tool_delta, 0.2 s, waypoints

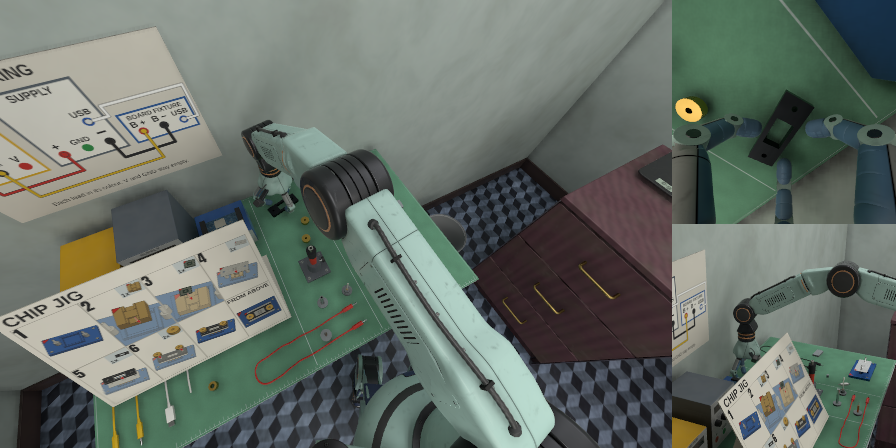R -173 694 474, 0 100 -1, -64 0 76, 53, tips 0 -35 136, 29 17 136, -29 17 136. Base. Camera 709, 0 87 49, 100 0 0

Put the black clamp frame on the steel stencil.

R499500511499499500501t500500500i500500500m500500500 B500500500
